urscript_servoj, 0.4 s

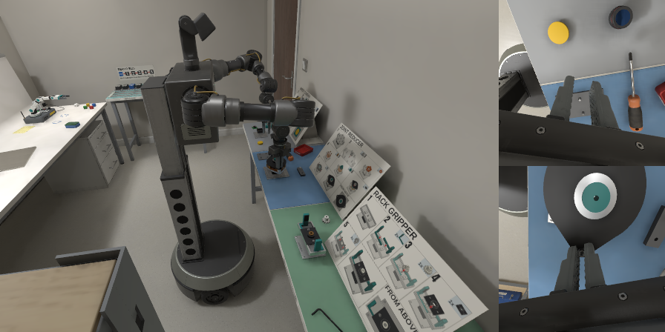R joints 87 9 -111 107 -70 -10 71, 424 -70 90, 0 0 -100, 90 44 0, 9. L joints 95 42 -119 122 -66 -10 55, 420 286 117, 0 0 -100, 93 -37 0, 22. Torso joints 805. Base. Camera 167 -1154 818, 8 83 -55, 99 -12 -4
servoj([1.5111, 0.1536, -1.9352, 1.8720, -1.2239, -0.1660, 1.2411]) # right
rq_move(235) # right
servoj([1.6552, 0.7294, -2.0782, 2.1241, -1.1473, -0.1785, 0.9584]) # left
rq_move(205) # left
set_torso([0.805])
set_base([0.000, 0.000, 0.0000])

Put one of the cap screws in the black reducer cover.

servoj([1.5226, 0.1499, -1.9469, 1.8758, -1.2154, -0.1620, 2.1896]) # right
rq_move(255) # right
servoj([1.6603, 0.7293, -2.0766, 2.1267, -1.1509, -0.1734, 0.9612]) # left
set_torso([0.802])
set_base([0.000, 0.000, 0.0001])
